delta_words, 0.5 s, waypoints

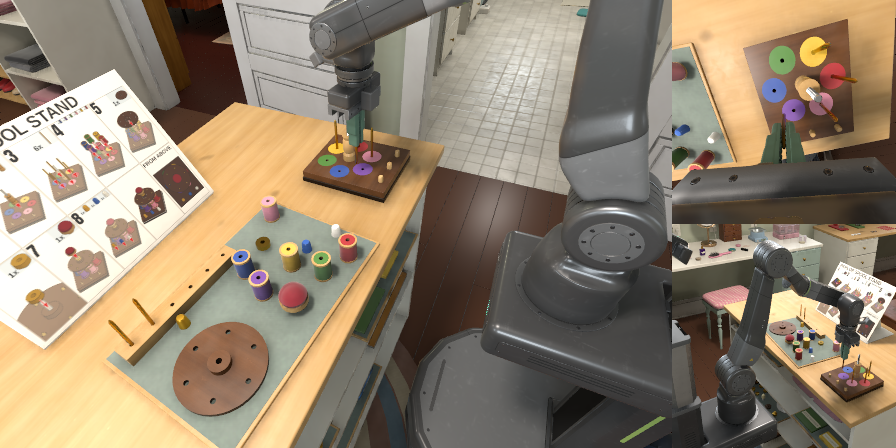R 14 422 662, 0 100 0, 58 0 81, 5. Base. Camera 541, -5 71 70, 100 6 0

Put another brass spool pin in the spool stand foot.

R right 12 away 13 tipaway 0 close 5 B500500500
